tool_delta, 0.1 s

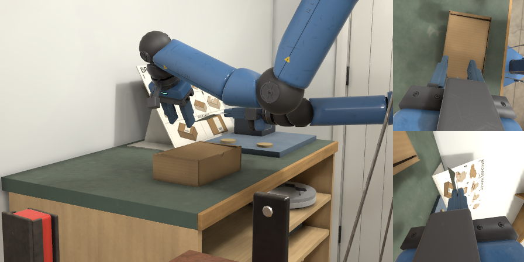R 97 226 1633, -80 9 59, -7 -100 5, 0. L -37 216 1436, 25 82 52, 84 9 -54, 42. Base. Camera 371, 0 17 99, 100 -1 0

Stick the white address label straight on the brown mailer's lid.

R563491480501502499499 L500500500 B500500500
